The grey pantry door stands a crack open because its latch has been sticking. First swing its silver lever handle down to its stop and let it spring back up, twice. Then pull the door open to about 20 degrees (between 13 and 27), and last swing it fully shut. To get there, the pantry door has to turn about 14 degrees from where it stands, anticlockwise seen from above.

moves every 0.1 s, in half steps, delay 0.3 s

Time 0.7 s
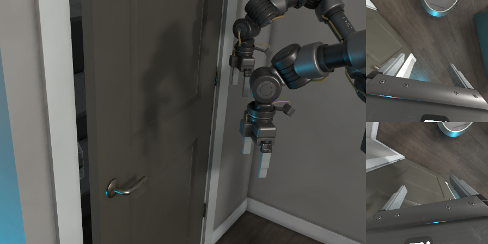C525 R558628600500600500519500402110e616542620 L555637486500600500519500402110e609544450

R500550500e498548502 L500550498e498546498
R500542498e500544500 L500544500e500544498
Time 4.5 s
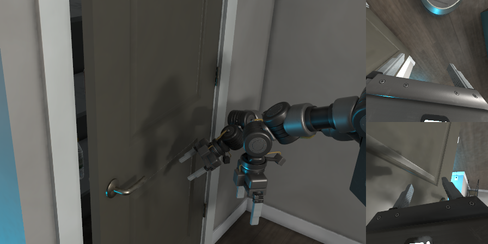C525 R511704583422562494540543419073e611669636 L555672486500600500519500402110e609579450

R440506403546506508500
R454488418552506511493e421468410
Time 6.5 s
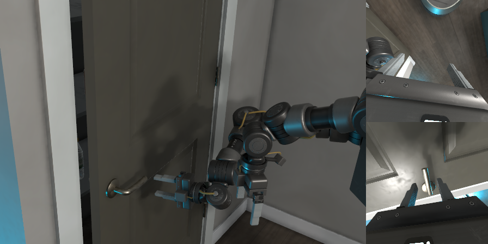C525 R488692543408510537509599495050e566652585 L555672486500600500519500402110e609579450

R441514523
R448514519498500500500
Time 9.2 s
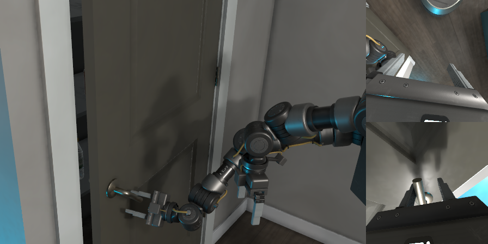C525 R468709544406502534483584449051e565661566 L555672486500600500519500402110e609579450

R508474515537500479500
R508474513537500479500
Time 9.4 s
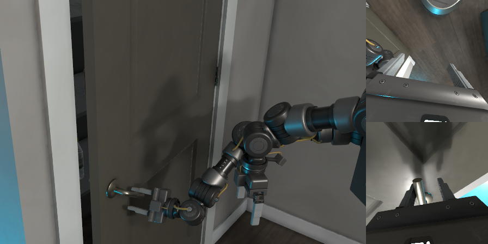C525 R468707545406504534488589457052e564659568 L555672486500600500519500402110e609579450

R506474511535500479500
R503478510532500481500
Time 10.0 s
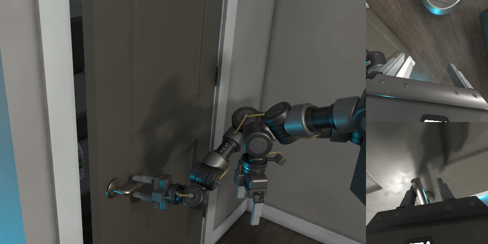C525 R471698549407509537506599490051e564649576 L555672486500600500519500402110e609579450

R494546487466500517500
R494548483466500517500
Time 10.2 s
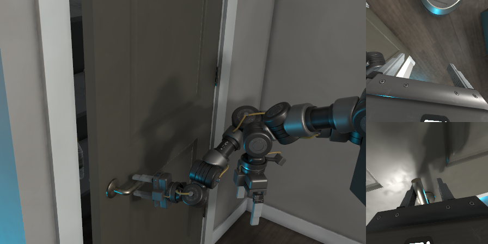C525 R470697550408510537508599492050e564648576 L555672486500600500519500402110e609579450

R491546479466500519500 L498502500
R490546475464498519500
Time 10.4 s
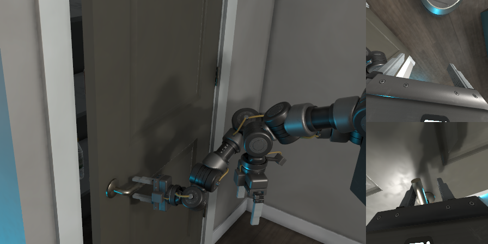C525 R470700549407508536502598482051e564650575 L555671486500600500519500402110e609579450

R490540473464498517500
R490536471466498517500
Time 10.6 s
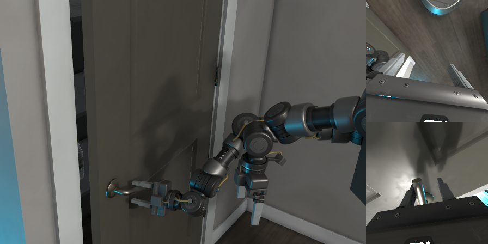C525 R469704548407507536495595470052e564654573 L555671486500600500519500402110e609579450

R490534469466498517500
R490532469466498517500
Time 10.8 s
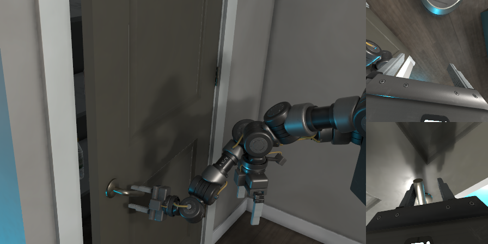C525 R468708545406504535487589455052e565660568 L555671486500600500519500402110e609579450

R494526475479498509500
hold
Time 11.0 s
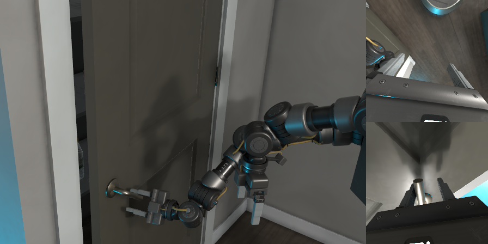C525 R466710543406501535481582445054e566664565 L555671486500600500519500402110e609579450

R499528480499496496500
R497528480
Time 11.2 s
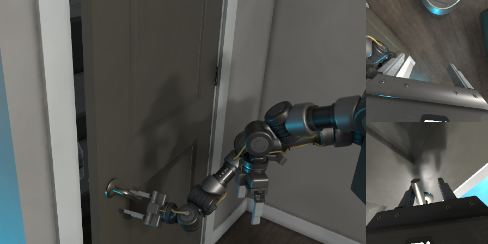C525 R466710543406499535477576439056e566665563 L555671486500600500519500402110e609579450

hold
hold
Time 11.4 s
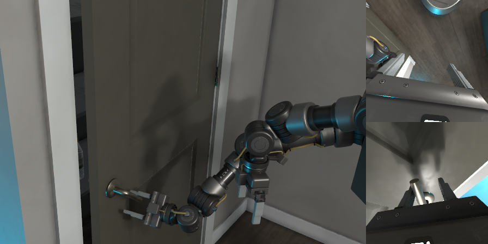C525 R466710542406499535476574438056e566666562 L556671487500600500519500402110e609579450

hold
R505518489514496488500
R510510501527496480500
R512500510537498477500 L494504499
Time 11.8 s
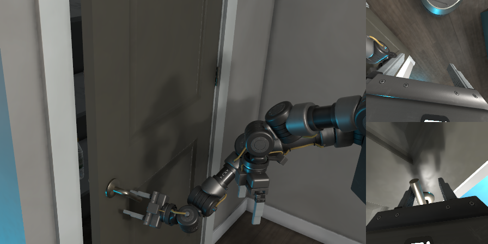C525 R466710542406499535476574438057e566666562 L556671486500600500519500402110e609579450

R510488517537498477500
R509476519537498477500
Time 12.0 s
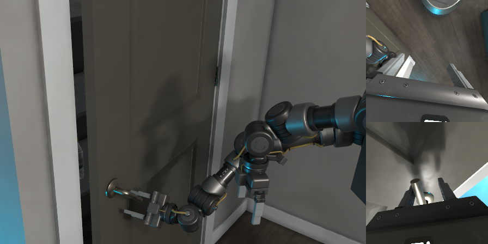C525 R467710543406500535479578442054e566665563 L555671486500600500519500402110e609579450

R508474517537500479500
R508474515537500479500
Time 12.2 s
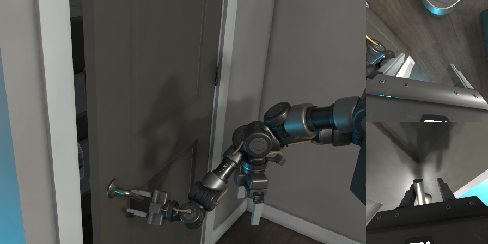C525 R468709544406503535485586452053e565662567 L555672486500600500519500402110e609579450

R506474511535500479500e497464519
R505474509533500479500
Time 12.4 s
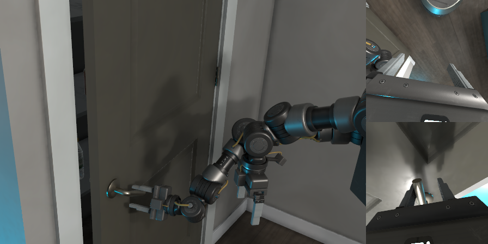C525 R469704547406505535493594466052e564655572 L555671486500600500519500402110e609579450

R503476508530500482500
R503482504522500487500
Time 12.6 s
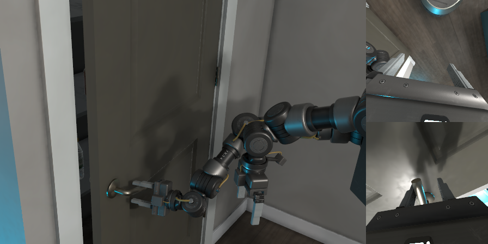C525 R470702548407507536497597474051e564654574 L555672486500600500519500402110e609579450

R500488502513500492460
R498488502507500495460
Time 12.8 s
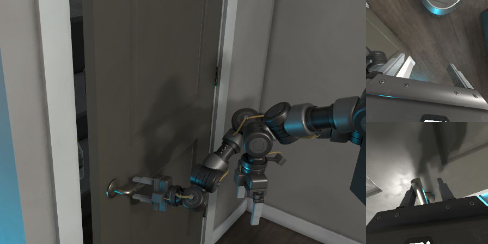C525 R471698549407509537505599488051e564649576 L555672486500600500519500402110e609579450

R498484500504500497460 L500500498
R498490498504500497466
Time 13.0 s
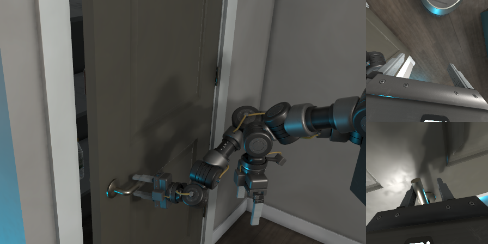C525 R471697550408510537508599493048e564648576 L555672486500600500519500402110e609579450

R500496498
hold
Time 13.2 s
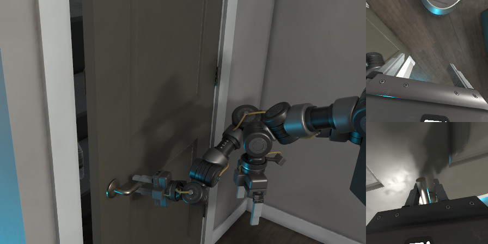C525 R470695550408510537509599494027e564648577 L555672486500600500519500402110e609579450

L498502500
R498506500
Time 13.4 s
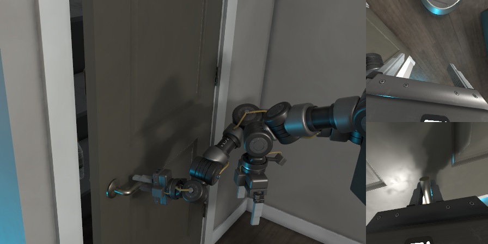C525 R471694550408510538509599494019e564647577 L555672486500600500519500402110e609579450

hold
hold
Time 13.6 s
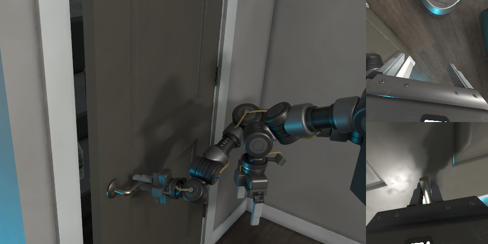C525 R470694550408510538509599494019e564647577 L555672486500600500519500402110e609579450

R513506492502496500500
R528506486502494500500
R551506475502490498500
R568506468504486497500
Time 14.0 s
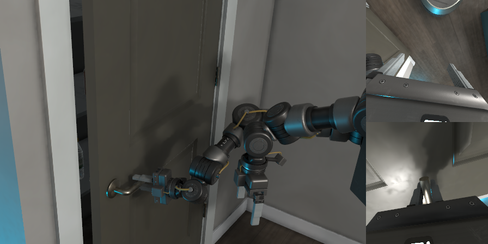C525 R470694550408510538509599494019e564647578 L555672486500600500519500402110e609579450

R580506466504484497500
R584506466504484497500
